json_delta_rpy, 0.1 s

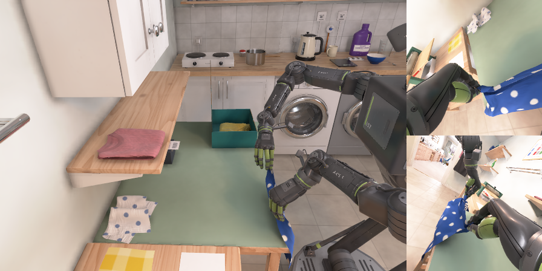R 444 -43 948, 1 50 -86, 17 85 50, 0, tips 16 42 124, 23 52 126, 8 49 125, -13 46 122, -28 49 109. L 447 192 937, 0 6 -100, -99 -15 -1, 0, tips 16 -43 124, 22 -53 127, 5 -43 124, -12 -47 122, -28 -49 110. Base. Camera 648 851 1625, 6 -86 -51, -100 -5 -3

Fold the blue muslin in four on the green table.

{}
